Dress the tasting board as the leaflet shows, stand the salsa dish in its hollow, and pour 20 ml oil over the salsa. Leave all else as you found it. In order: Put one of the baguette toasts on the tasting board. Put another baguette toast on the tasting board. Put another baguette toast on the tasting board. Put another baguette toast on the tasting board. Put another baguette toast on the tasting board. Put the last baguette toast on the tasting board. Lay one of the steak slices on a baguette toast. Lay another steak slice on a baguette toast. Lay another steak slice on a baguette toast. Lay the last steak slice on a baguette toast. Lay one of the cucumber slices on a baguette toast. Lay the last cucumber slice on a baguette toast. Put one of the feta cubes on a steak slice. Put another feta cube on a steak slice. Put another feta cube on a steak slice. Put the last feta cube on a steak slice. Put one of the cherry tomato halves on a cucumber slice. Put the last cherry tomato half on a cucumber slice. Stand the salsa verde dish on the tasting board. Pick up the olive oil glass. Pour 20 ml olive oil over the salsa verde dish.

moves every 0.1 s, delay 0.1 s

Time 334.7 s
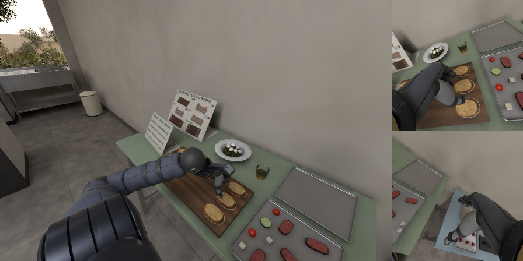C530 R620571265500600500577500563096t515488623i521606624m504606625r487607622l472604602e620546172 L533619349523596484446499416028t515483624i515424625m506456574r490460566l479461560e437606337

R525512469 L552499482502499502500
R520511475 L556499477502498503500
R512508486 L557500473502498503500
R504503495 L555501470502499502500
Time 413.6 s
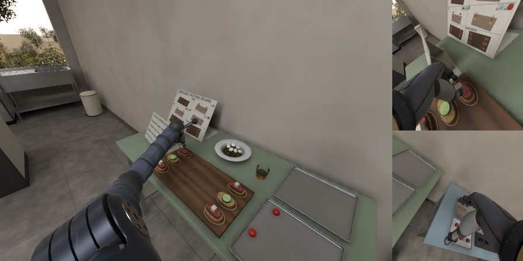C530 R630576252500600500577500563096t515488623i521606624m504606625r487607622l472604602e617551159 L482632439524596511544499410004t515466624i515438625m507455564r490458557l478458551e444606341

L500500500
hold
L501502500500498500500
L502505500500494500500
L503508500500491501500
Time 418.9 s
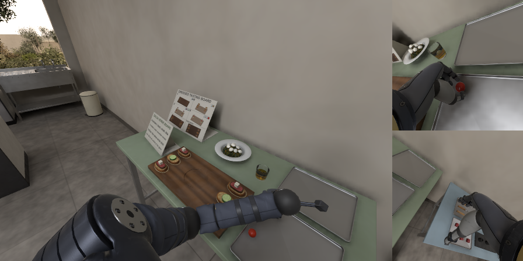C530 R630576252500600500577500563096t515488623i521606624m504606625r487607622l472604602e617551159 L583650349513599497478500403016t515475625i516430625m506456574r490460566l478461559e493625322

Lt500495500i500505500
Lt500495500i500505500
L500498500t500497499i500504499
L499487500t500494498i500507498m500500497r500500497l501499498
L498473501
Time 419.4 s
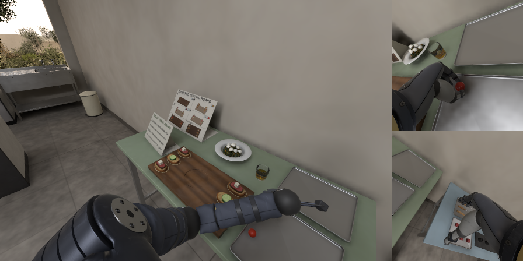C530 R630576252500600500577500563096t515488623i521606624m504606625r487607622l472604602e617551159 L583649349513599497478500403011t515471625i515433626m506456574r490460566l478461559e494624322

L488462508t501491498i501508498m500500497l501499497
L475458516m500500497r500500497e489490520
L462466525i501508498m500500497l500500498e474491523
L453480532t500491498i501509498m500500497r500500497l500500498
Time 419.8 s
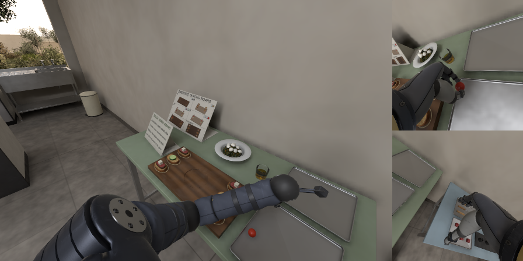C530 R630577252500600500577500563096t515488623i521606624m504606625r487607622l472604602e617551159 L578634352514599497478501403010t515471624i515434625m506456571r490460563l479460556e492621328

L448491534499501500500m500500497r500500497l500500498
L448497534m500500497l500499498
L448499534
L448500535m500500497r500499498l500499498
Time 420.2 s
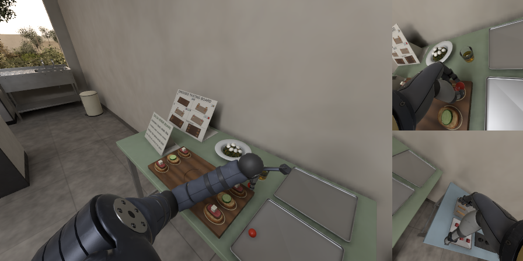C530 R630576252500600500577500563096t515488623i521606624m504606625r487607622l472604602e617551159 L553629368514599497477500403010t515470624i515435625m506456566r490460559l478460553e467619335

L448500535e447486506
L447500534e448484503
L447500534500501500500m500499499r500498499
L448500534
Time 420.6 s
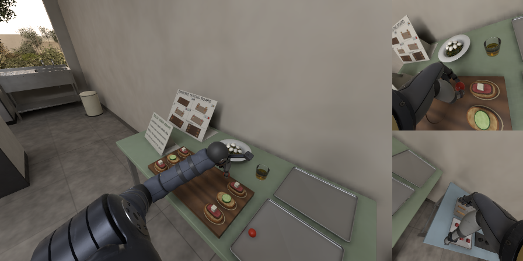C530 R630576252500600500577500563096t515488623i521606624m504606625r487607622l472604602e617551159 L533629382514599497477500403010t515470624i515435625m507456564r490459557l478459552e450614336

L448500535
L448500535501500501500
L448500534
L448501534
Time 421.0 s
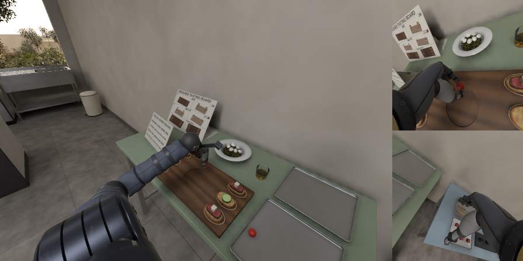C530 R630576252500600500577500563096t515488623i521606624m504606625r487607622l472604602e617551159 L507629399514599497475500403010t515470624i515435625m507455563r490458557l478459552e429606333

L448502534500501500500
L448503534
L449505534
L451507532
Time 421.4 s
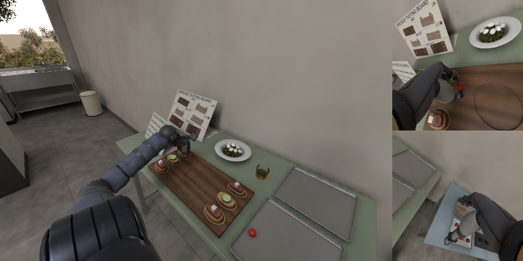C530 R630576252500600500577500563096t515488623i521606624m504606625r487607622l472604602e617551159 L484630414514599496474500403010t515470624i515435625m507455563r490458557l478459552e423602330

L460507526
L472506518
L486503509
hold
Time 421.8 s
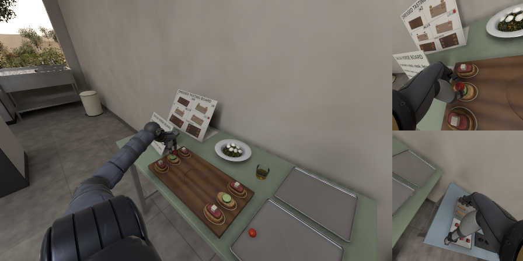C530 R630576252500600500577500563096t515488623i521606624m504606625r487607622l472604602e617551159 L469632424514599496474500403010t515470624i515435625m507455563r490458557l478459552e422601331

hold
hold
L500500500
hold
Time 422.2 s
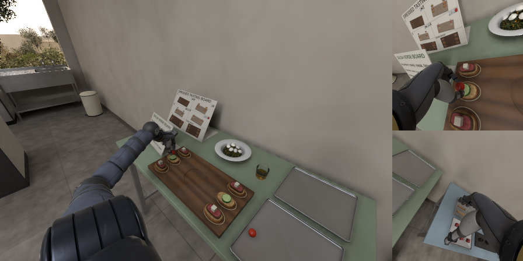C530 R630576252500600500577500563096t515488623i521606624m504606625r487607622l472604602e617551159 L468633424514599497474500403010t515470624i515435625m507455563r490458557l478459552e422601331

L500504500
L500511499
L500515498
L500514499
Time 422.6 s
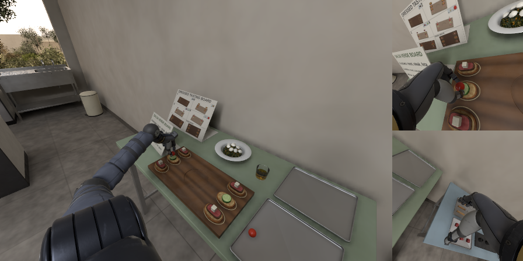C530 R630576252500600500577500563096t515488623i521606624m504606625r487607622l472604602e617551159 L468636424514599497474500403010t515470624i515435625m507455563r490458557l478459552e422601331

L500510500t501496499i501504499
Lt501500500i500501500
Lt500502500i500498500
Lt500503500i500497500
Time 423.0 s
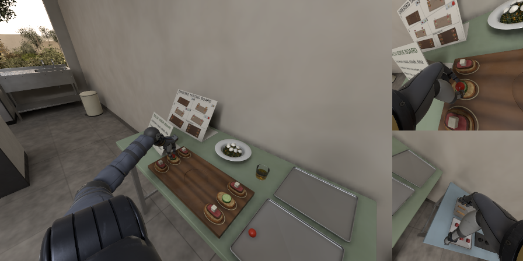C530 R630576252500600500577500563096t515488623i521606624m504606625r487607622l472604602e617551159 L468639424514599497474500403012t515472625i515433626m507455563r490458557l478459552e423603330

Lt500503500i500496500
Lt500507500i500493500m500501503r500501502l500500502
Li500495500m500501506r500500504l501502503
Lm500500506r500501503l501502505
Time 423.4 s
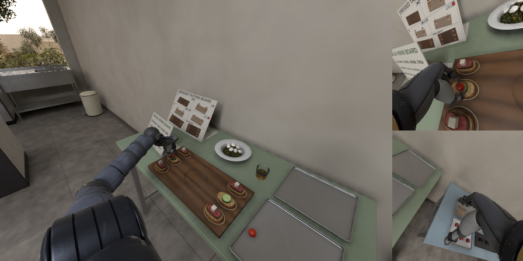C530 R630576252500600500577500563096t515488623i521606624m504606625r487607622l472604602e617551159 L468639424514599497474500403021t515478625i515427626m507456566r490458559l478459553e423603330

Lm500500506r500503504
L501493498500501500500m500500505r500502504l500500504
L503481496
L512475487m500500502r500500502l500500502
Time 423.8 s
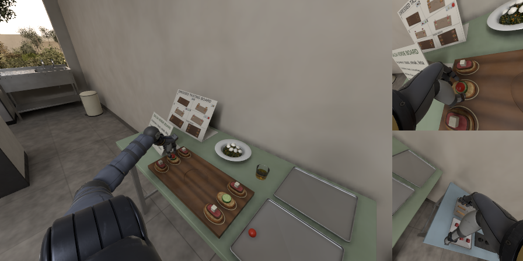C530 R630576252500600500577500563096t515488623i521606624m504606625r487607622l472604602e617551159 L468637423514599497474500404023t515479625i515426626m507456573r490461563l479461558e423603330

L525477472500501500500r500500502
L535484460500503500500t500502500i500498500
L540491455499503500500r500499501
L541496453499503500500t500502500i500499500r500499501e499507492
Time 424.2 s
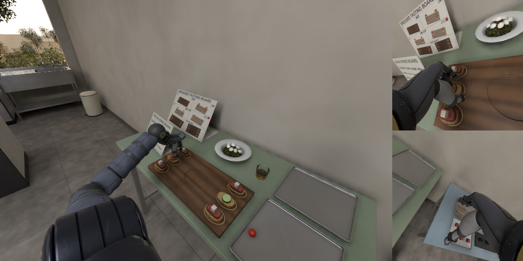C530 R630576252500600500577500563096t515488623i521606624m504606625r487607622l472604602e617551159 L482628408513599497471501404025t515481625i515425626m507456574r490460566l478461559e421605326

L542499453499503500500e500507494
L542500453499504500500e504507497
L541500453499504499500e507507500
L541500454500504499500
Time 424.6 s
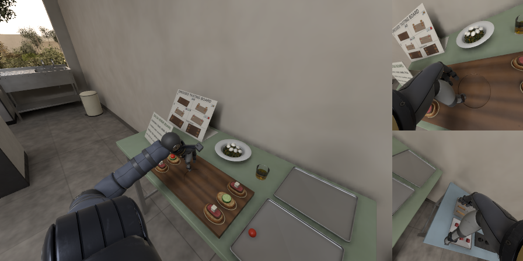C530 R630576252500600500577500563096t515488623i521606624m504606625r487607622l472604602e617551159 L501628387513599496466500406026t515481625i515425626m507456574r490460566l478461559e422608325

L542500454500504500500
L542499454499504500500
L541500454499504500500
L541501453499503500500
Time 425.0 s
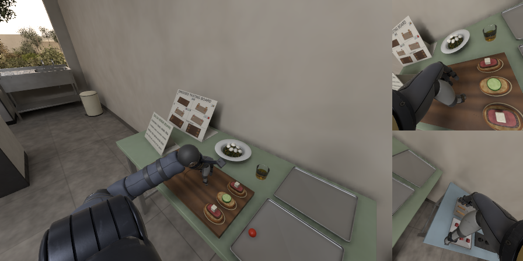C530 R630576252500600500577500563096t515488623i521606624m504606625r487607622l472604602e617551159 L519628366512599495461500408026t515481625i515425626m507456574r490460566l478461559e430611328

L541503453499503499500
L541506454500504499500
L540510454500504500500
L539515456499503500500
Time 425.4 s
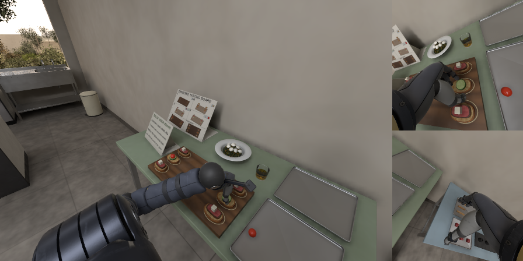C530 R630576252500600500577500563096t515488623i521606624m504606625r487607622l472604602e617551159 L535630348513599495457501410026t515481625i515425626m507456574r490460566l478461559e443618330

L537522458499503500500
L532523464
L523520473500502500500
L513514484
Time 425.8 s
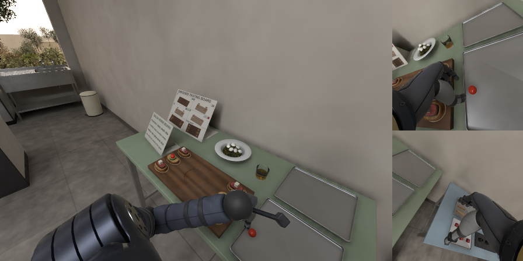C530 R630576252500600500577500563096t515488623i521606624m504606625r487607622l472604602e617551159 L550639331512599493454500411026t515482625i515425626m507456574r490460566l478461559e460627324

L505506494
L501501499
hold
hold
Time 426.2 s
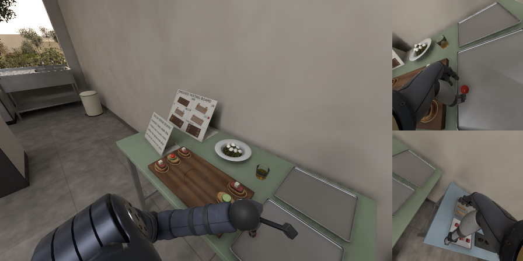C530 R630576252500600500577500563096t515488623i521606624m504606625r487607622l472604602e617551159 L553641329512599494453500412026t515482625i515425626m507456574r490460566l478461559e463629321

L501508499500500499500
L502516499
L501519500
L501516500t500495500i500505500
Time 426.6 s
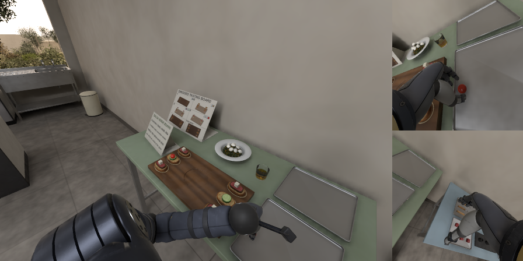C530 R630576252500600500577500563096t515488623i521606624m504606625r487607622l472604602e617551159 L553646328513599493453500412026t515482625i515425626m507456574r490460566l478461559e461630320

L500510500t500494500
L500504500t500494500i500506500
Lt500495500i500506500
Lt500495500i500506500
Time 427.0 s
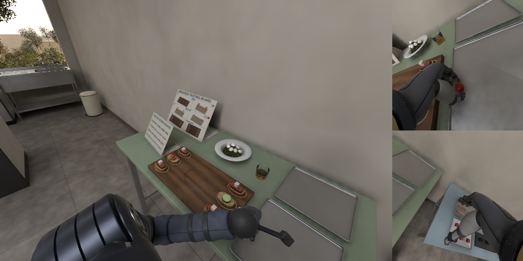C530 R630576252500600500577500563096t515488623i521606624m504606625r487607622l472604602e617551159 L553650328513599493453500412016t515475625i515431626m507456574r490460566l478461559e460630318

Lt500495500i500506500
Lt500495500i500506500
L500498500t500497499i500504499
L499489500t501495498i501506498m500500498r500500497l501500498
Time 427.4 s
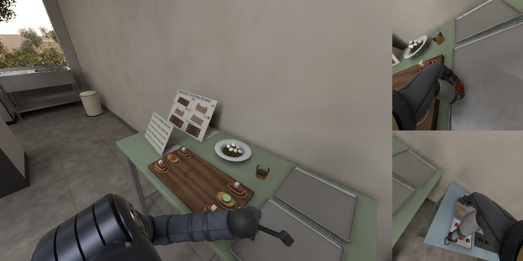C530 R630576252500600500577500563096t515488623i521606624m504606625r487607622l472604602e617551159 L553649328513599493453500412012t515472625i515435626m507456574r490460566l478461559e460630318

L498478502t501494498m500500497
L492469512t500491498i501508498m500500497r500500497l501500497e503490516
L485466523500501500500m500500497r500500497
L477473535500502500500i501508498m500500497r500500497l500500498
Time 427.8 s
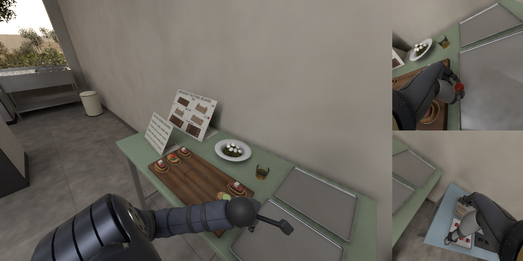C530 R630576252500600500577500563096t515488623i521606624m504606625r487607622l472604602e617551159 L551639332513599494453501412011t515472624i515436625m507456571r490460563l479461557e461628322

L472484542m500500497r500500497l500500498
L470492545500502500500m500500497l500499498
L471497543t501491498i501509498m500500497r500499498l500499498
L477499534500501500500t501490498i501510498m500500497
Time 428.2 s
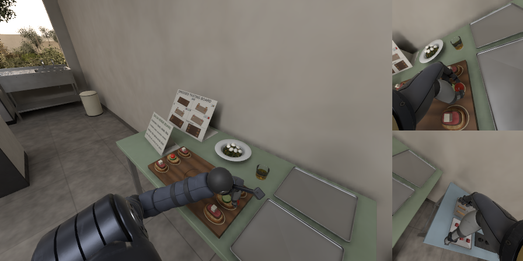C530 R630576252500600500577500563096t515488623i521606624m504606625r487607622l472604602e617551159 L537633352513599493450500413010t515471624i516436626m507456567r490460560l479460554e445618330

L484499524r499499498l500499498
L492500513m500499498
Lr500499498
L500500500
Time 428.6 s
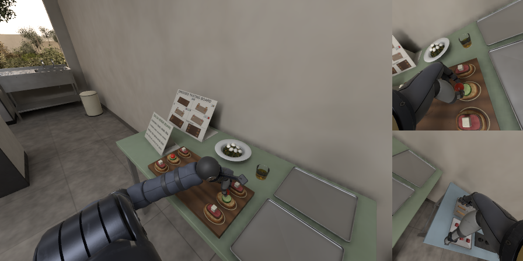C530 R630576252500600500577500563096t515488623i521606624m504606625r487607622l472604602e617551159 L533632359513599493450500414010t515471624i515436626m507455564r490458557l478459552e439614331

hold
L500501500
L501507499
L502514498
L502516498
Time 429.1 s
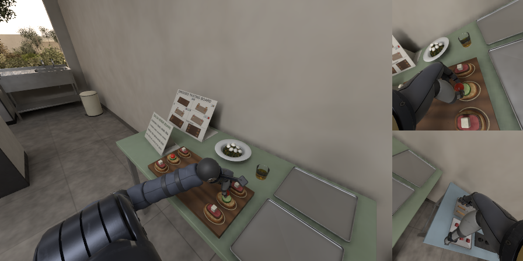C530 R630576252500600500577500563096t515488623i521606624m504606625r487607622l472604602e617551159 L533635359513599493450500413010t515471624i515436626m507455564r490458557l478459552e439615331

L501514499t501493499i501507498
Lt500498499i500502499
L500501500t500501500i500499500
Lt500502500i500498500
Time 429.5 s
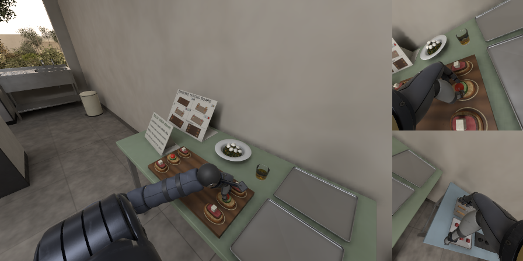C530 R630576252500600500577500563096t515488623i521606624m504606625r487607622l472604602e617551159 L534639358513599493450500413012t515472625i515436626m507455564r490458557l478459552e439616328

Lt500503500i500497500
Lt500504500i500496500
Lt500507500i500491500m500501505r500502503l500502502
Li500493500m500500506r500501506l500502505
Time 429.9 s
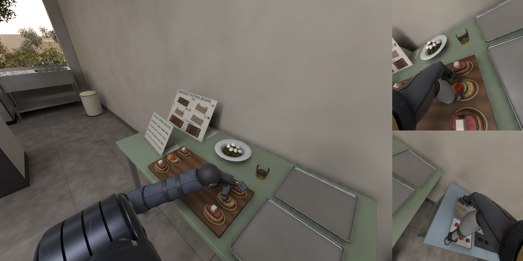C530 R630576252500600500577500563096t515488623i521606624m504606625r487607622l472604602e617551159 L534639358513599493450500413019t514477625i515430626m507455565r490459557l478459552e439617328

Lm499500506r500501506
Lt501501500i500500499m499501505
L500497500m500501504r500500502l501500502
L500485500m500501503r500500502
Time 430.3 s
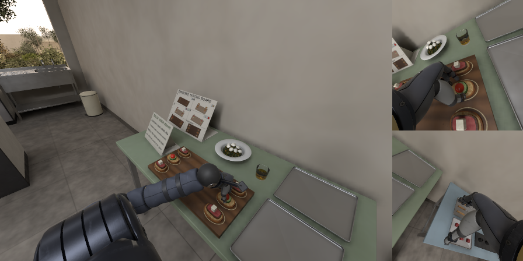C530 R630576252500600500577500563096t515488623i521606624m504606625r487607622l472604602e617551159 L534639358513599493450500413024t515480625i515426625m506456572r490460563l478461557e439617328

L500472500m500500502l500500502
L500466500r500500502l500500502
L500469500
L500481500
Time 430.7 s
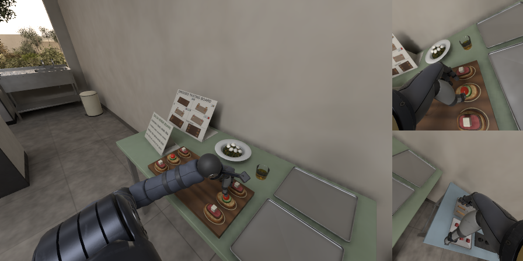C530 R630576252500600500577500563096t515488623i521606624m504606625r487607622l472604602e617551159 L534627358513599493450501413023t515480625i515427625m506457574r490460565l479461559e441614332

L500494500
L500499500
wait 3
Lt500501500i500498501m500500501
Lt500507501i501491502m499499510
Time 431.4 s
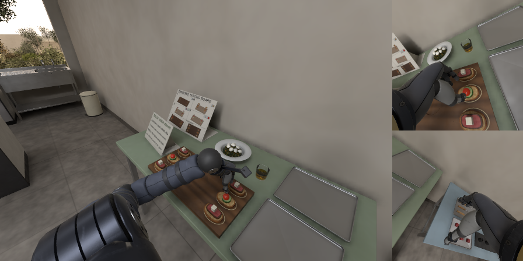C530 R630576252500600500577500563096t515488623i521606624m504606625r487607622l472604602e617551159 L534624358513599493450500413023t515480625i515426625m506456574r490460566l479461560e443613334

Lt500519501i502480501m499488532
Lt500527499i506474499m498459547
Lt500525497m500446539
Li506488497m501454517
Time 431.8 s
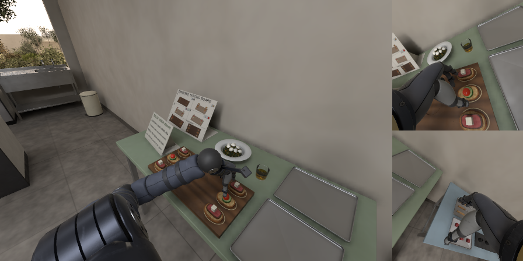C530 R630576252500600500577500563096t515488623i521606624m504606625r487607622l472604602e617551159 L534624358513599493450500413080t515506625i520399626m505422623r490460566l479461560e443613334

Lm502472502
Li502497499
hold
Lm500498500
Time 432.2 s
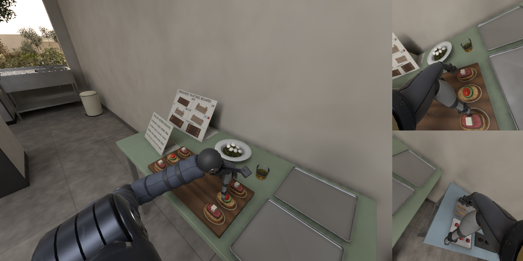C530 R630576252500600500577500563096t515488623i521606624m504606625r487607622l472604602e617551159 L534624358513599493450500413096t515512623i524394624m506395625r490460566l479461560e443613334

hold
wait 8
L501492503501504503500t500489501i500510501m500507500
L503485506503509507500t500482501i500516501m500513500
L505487513507517513500t500484501i500514500m500513500
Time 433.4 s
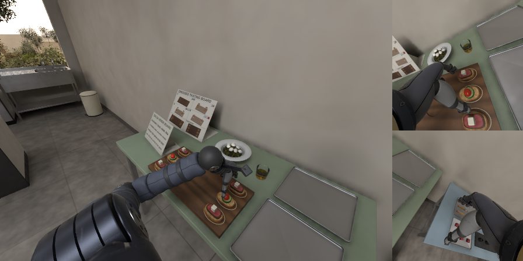C530 R630576252500600500577500563096t515488623i521606624m504606625r487607622l472604602e617551159 L534621360507600495444500417085t515503624i524404625m506400625r490460566l479461560e445610338

L508494518509525518500t500486500i500512500m500513500
L508498520510529520500t500487500i500513500m500512500
L507500520510531520500t500487500i500513500m500512500
L506501520509531519500t500489500i500512500m500512500
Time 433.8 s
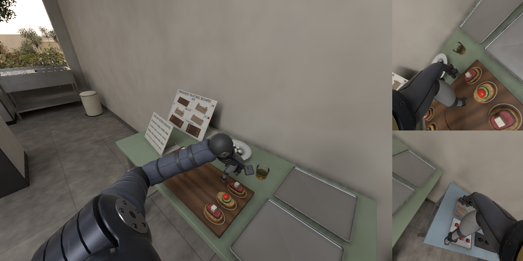C530 R630576252500600500577500563096t515488623i521606624m504606625r487607622l472604602e617551159 L536619369479597512416489446052t515485624i524421625m506416625r490460566l479461560e452601347

L507502520509531519500t500491500i500512500m500512500
L507503520508532518500t500491500i500510500m500512500
L506504519507532518500t500493500i500505500m500510500
L505504519508533518500t500498500i500502500m500505500
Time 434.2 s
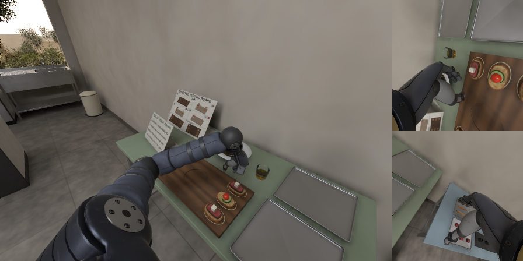C530 R630576252500600500577500563096t515488623i521606624m504606625r487607622l472604602e617551159 L538620379464585537407466487028t515475624i524433625m506431625r490460566l479461560e459595352

L504504520507533517500t500502500m499500500
L504505520506533517500t500497499i500503499m500501499r500500499l500500499
L504505520506534516500t500498500i500501500m500501500r499500500l501500500
L503505520505534516500t500497500i500501500
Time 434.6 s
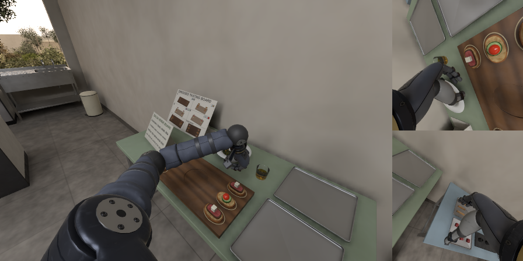C530 R630576252500600500577500563096t515488623i521606624m504606625r487607622l472604602e617551159 L540621388467573560420445523025t515474624i524435625m506433625r490460566l479461559e463592354

L502506521504534516500t501494499i500502500m500503500r500500497l500499498
L502506521504535515500t500501500i500499500m500499500r500500501l500500501
L502506522504535514500t500502500m500500501r500500501l500500501
L502507522503535514500m500499500
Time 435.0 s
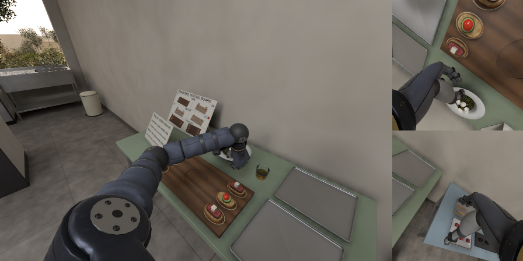C530 R630576252500600500577500563096t515488623i521606624m504606625r487607622l472604602e617551159 L542624398488563577456427553021t515471624i524435625m506434625r490460565l479461559e466588355

L502508522503535514500
L502509522503535514500
L501511522502534513500
L501514517501526509500
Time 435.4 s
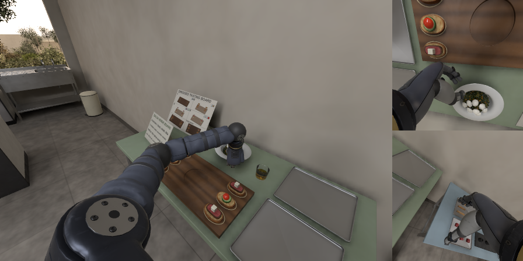C530 R630576252500600500577500563096t515488623i521606624m504606625r487607622l472604602e617551159 L544627408516560578503420560024t515473624i524434625m506434625r490460566l479461560e468586356

L501515511500517506500
L501510505500508503500
hold
hold
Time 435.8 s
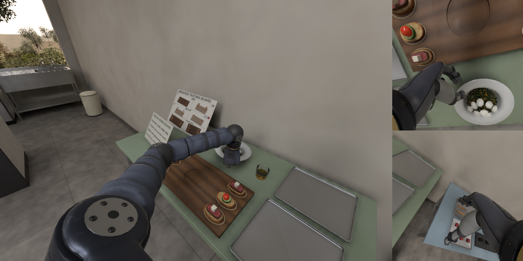C530 R630576252500600500577500563096t515488623i521606624m504606625r487607622l472604602e617551159 L545633412528562573522421558024t515473624i524434625m506434625r490460566l479461560e470586356

hold
L499506503499500501500
L500514506498501501500
L503518510
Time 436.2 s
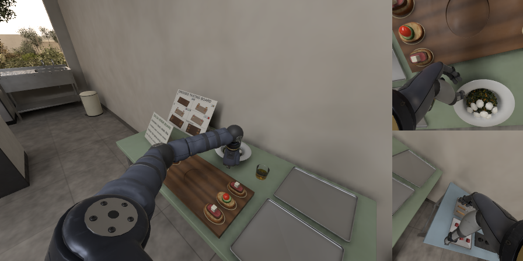C530 R630576252500600500577500563096t515488623i521606624m504606625r487607622l472604602e617551159 L545635413528563573523422558024t515473624i524434625m506434625r490460566l479461560e471586356

L505520513500500500500
L506517517505500498500
L508513519510500496500
L506509515510500496500
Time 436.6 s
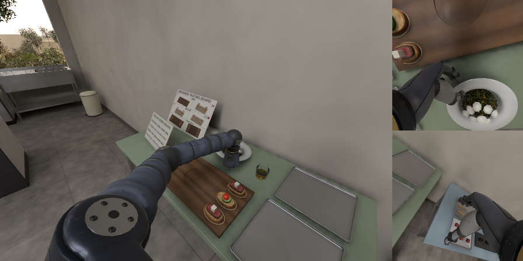C530 R630576252500600500577500563096t515488623i521606624m504606625r487607622l472604602e617551159 L547642419529559575521419555024t515473624i524433625m506434625r490460566l479461560e475588355

L504505509508500497500t500497500i500503500m500503500
L502501505505500498500i500504500m500504500
L501500502i500504500m500504500
Lt500497500i500504500m500504500
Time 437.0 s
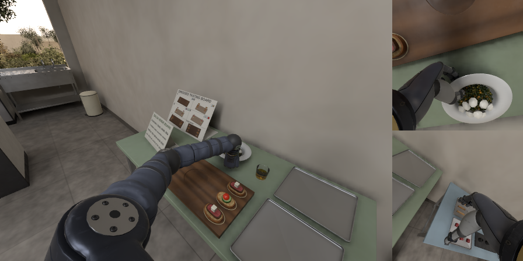C530 R630576252500600500577500563096t515488623i521606624m504606625r487607622l472604602e617551159 L549644423531550581518413547018t515470624i524437625m506437625r490460566l479461560e476590354

Li500504500m500504500
Lt500497500i500504500m500504500
Lt500497500i500504500m500504500
Li500505500m500504500
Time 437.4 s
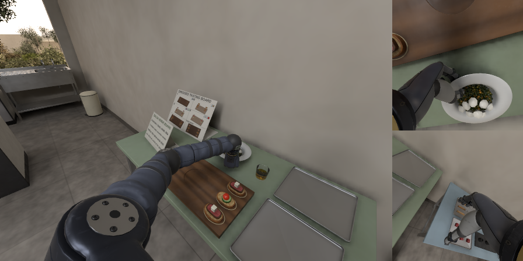C530 R630576252500600500577500563096t515488623i521606624m504606625r487607622l472604602e617551159 L549644423531550581518413547010t515467624i524442625m506442625r490460566l479461560e476590354

Lt500497500i500505500m500504500
Lt499497500i500505500m500505500
Lt499497501i500500499m500499500
Lt500497501i500499500m500499500
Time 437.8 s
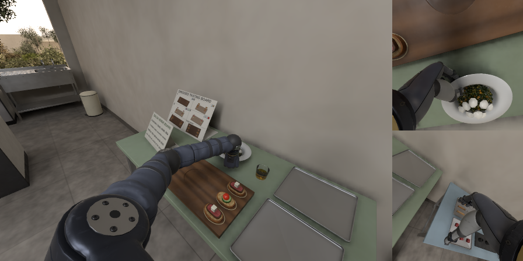C530 R630576252500600500577500563096t515488623i521606624m504606625r487607622l472604602e617551159 L549644423531550581518414547004t515464624i524445626m506445626r490460566l479461560e476590354

L500499501501500499500t500496500
L500499500504500498500t500499500i499501500m500501500
L499499499508500497500t501486494i498509496m500508496r500500498l500500498
L499498499511500496500t504472486i497516493m499515492r500500497
